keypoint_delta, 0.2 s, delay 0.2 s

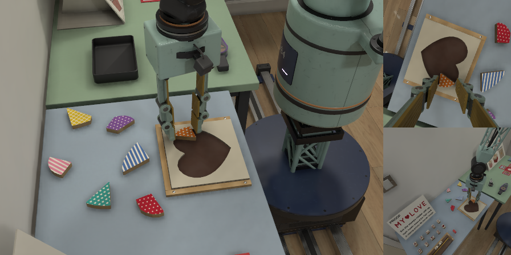R -14 666 668, 0 100 -1, -93 0 -38, 47. Base. Camera 1511, 0 71 70, 100 -1 0

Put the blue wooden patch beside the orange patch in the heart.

R468471476511500484486499516 B500500500
